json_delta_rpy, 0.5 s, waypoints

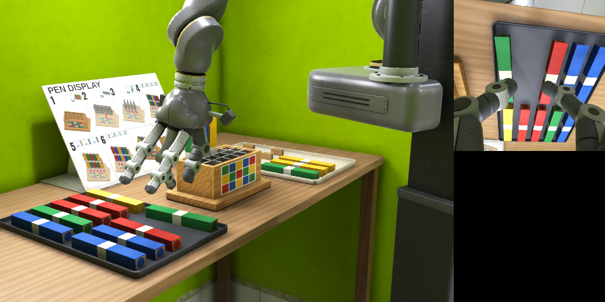R 271 382 130, 9 9 -99, -41 91 4, 33, tips 0 -29 176, 30 125 157, 0 27 178, -30 125 157. Base. Camera -644 863 433, 82 -53 -24, -54 -84 0

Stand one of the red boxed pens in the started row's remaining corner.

{"arm": {"position": {"x": -56.3, "y": 42.8, "z": -54.0}, "rotation": {"roll": 0.8, "pitch": -0.5, "yaw": 1.0}, "thumb": {"thumb_x": 0.0, "thumb_y": -0.5, "thumb_z": -0.1}, "index": {"index_x": 0.0, "index_y": 0.0, "index_z": 0.2}, "middle": {"middle_x": 0.0, "middle_y": 0.1, "middle_z": -0.1}, "ring": {"ring_x": 0.0, "ring_y": 0.4, "ring_z": 0.2}}}
